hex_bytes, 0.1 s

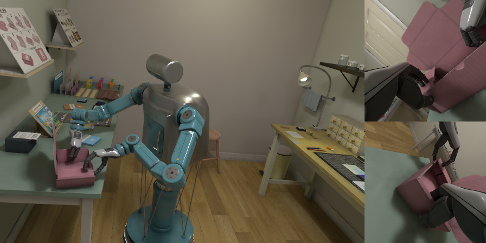R -456 743 1275, -31 95 -9, 38 4 -92, 12, tips 15 35 122, 21 62 124, 4 62 124. L -304 702 1114, -39 85 -36, 71 53 46, 35, tips 12 -26 124, 21 -76 125, 4 -75 125. Base. Camera 1570, 5 34 94, 99 -16 0

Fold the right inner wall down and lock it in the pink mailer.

8027FA7FD78978E7DCFF37FF8167FE8017EF7F67FF7EC7FE800800800800800800CBA800800800800800800800800800800800800
